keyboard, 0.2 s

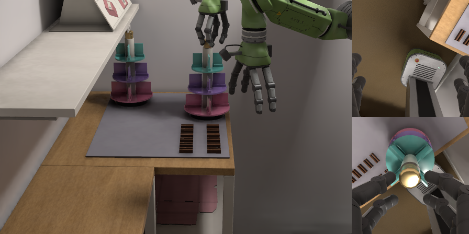R 114 453 1786, 0 100 0, 62 0 78, 37, tips 19 -26 147, 18 27 147, -18 26 147, -18 -26 146. L 186 489 1337, 0 100 0, -36 0 93, 126, tips 18 74 147, 18 -74 147, -18 -74 147, -18 74 147. Base. Camera 721, 0 37 93, 100 1 0

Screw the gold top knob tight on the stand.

R> d3 w6 q22 x1
